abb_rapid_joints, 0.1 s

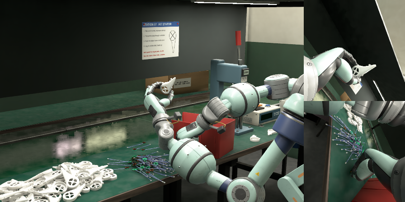R joints 80 -12 -97 74 -138 65 -140, 528 236 19, 27 -21 -94, 61 79 0, 0, tips 15 40 123, 17 54 124, 6 45 63, -10 43 56. L joints 17 22 8 97 137 -32 -18, 598 283 265, 32 -87 38, -75 -48 -46, 33, tips 15 -19 124, 24 -67 126, 7 -67 125, -10 -43 56. Torso joints 277. Camera -509 1371 539, 72 -67 -20, -68 -73 0
T_ROB_R: MoveAbsJ [80.4,-12.5,-97.0,73.8,-137.6,64.6,-140.5], vmax, fine, tool0;
T_ROB_R: g_MoveTo 0.0;
T_ROB_R: Set_thumb [15.1,39.9,123.0];
T_ROB_R: Set_index [17.3,54.3,124.2];
T_ROB_R: Set_middle [6.4,45.0,62.9];
T_ROB_R: Set_ring [-10.2,42.9,56.2];
T_ROB_L: MoveAbsJ [17.0,21.7,8.3,97.1,136.8,-32.0,-17.6], vmax, fine, tool0;
T_ROB_L: g_MoveTo 33.5;
T_ROB_L: Set_thumb [15.4,-18.9,124.3];
T_ROB_L: Set_index [23.7,-67.4,125.5];
T_ROB_L: Set_middle [7.1,-67.3,125.0];
T_ROB_L: Set_ring [-10.0,-43.0,55.8];
Set_torso [276.6];

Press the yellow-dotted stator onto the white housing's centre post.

T_ROB_R: MoveAbsJ [81.5,-12.3,-96.3,74.5,-136.6,65.4,-140.8], vmax, fine, tool0;
T_ROB_R: Set_thumb [15.6,42.4,121.5];
T_ROB_R: Set_index [16.8,52.3,122.7];
T_ROB_R: Set_middle [6.4,45.2,63.5];
T_ROB_R: Set_ring [-10.1,42.9,56.1];
T_ROB_L: g_MoveTo 18.6;
T_ROB_L: Set_thumb [17.0,-37.0,120.4];
T_ROB_L: Set_index [22.4,-59.2,123.5];
T_ROB_L: Set_middle [6.9,-59.1,122.0];
T_ROB_L: Set_ring [-10.0,-43.1,55.8];
